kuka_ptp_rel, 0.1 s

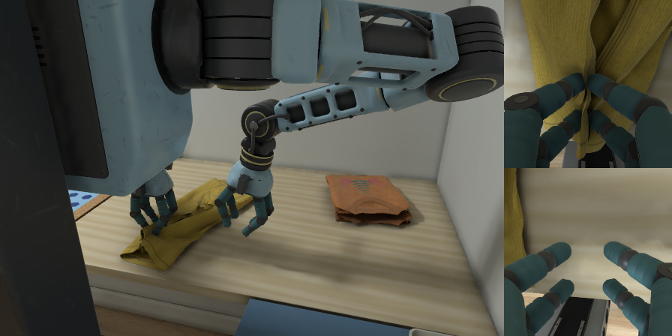R joints 84 67 -120 140 -118 56 -5, 283 -155 86, 2 24 -97, -11 -96 -24, 25, tips 18 -21 131, 19 21 131, -19 21 131, -19 -21 131. L joints 78 23 -114 122 -116 73 17, 275 37 54, 0 0 -100, 2 -100 0, 0, tips 18 6 132, 19 -8 133, -19 -8 133, -19 7 132. Torso joints 755. Base. Camera -328 -364 465, 89 27 -38, 28 -96 -2

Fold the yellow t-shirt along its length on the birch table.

R: GRIP(25.5)
L: PTP_REL {A1 -0.17, A2 -0.11, A3 -0.10, A4 -0.32, A5 -0.14, A6 -0.15, A7 -0.10}
